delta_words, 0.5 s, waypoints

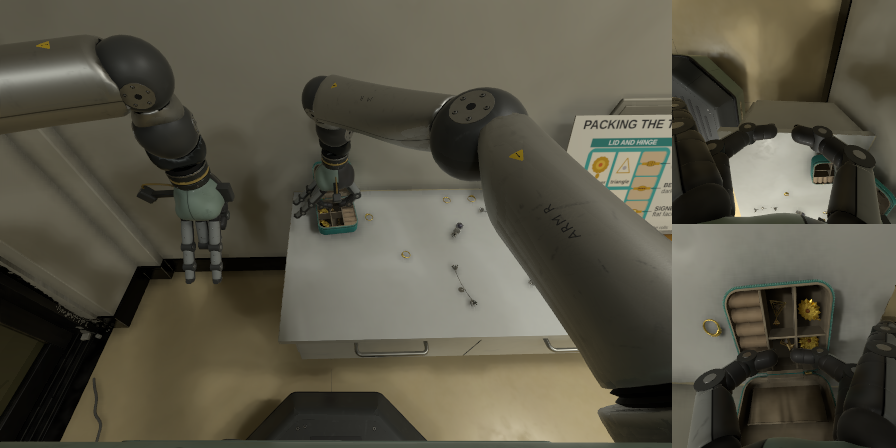R -2 552 516, 0 100 0, -99 0 -13, 12, tips 0 -16 128, 23 98 133, 0 14 130, -23 99 132. L -225 448 346, 0 100 1, 1 -1 100, 14, tips 0 17 129, 23 -103 129, 0 -15 131, -23 -103 129. Base. Head 0 50. Camera 580, 0 77 64, 100 0 0

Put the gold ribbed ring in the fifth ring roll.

R right 22 up 30 away 3 ccw 1 open 8t500494500i500503497m500505500r500503498 L right 0 tipaway 0 close 1t500500499i500500500m500500500r500500500 B500500500 E499500
